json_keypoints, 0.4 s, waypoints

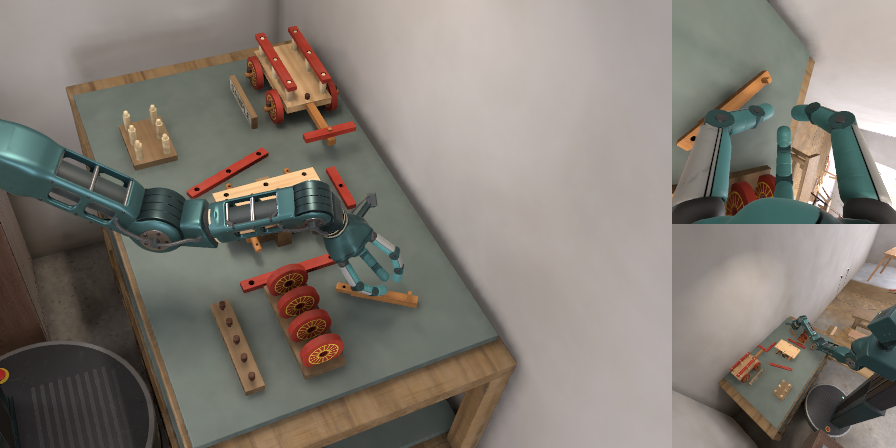R 709 -272 911, 53 -52 -67, -15 -84 52, 24, tips 0 -23 152, 17 10 151, -17 10 151. Base. Camera 235 -985 2040, 29 58 -76, 92 -37 7
{"arm": {"points": [645.7, -209.8, 991.6, 712.5, -253.1, 899.1, 705.8, -290.4, 922.4], "thumb": [0.0, -23.4, 151.9], "index": [16.5, 9.5, 151.1], "middle": [-16.5, 9.5, 151.1]}, "base": [0.0, 0.0, 0.000]}

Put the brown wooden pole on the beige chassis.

{"arm": {"points": [646.7, -202.4, 992.3, 717.2, -225.0, 894.5, 709.7, -271.6, 913.0], "thumb": [0.0, -23.5, 152.1], "index": [20.6, 11.9, 152.3], "middle": [-20.7, 11.9, 152.3]}, "base": [-0.2, 0.0, 0.000]}
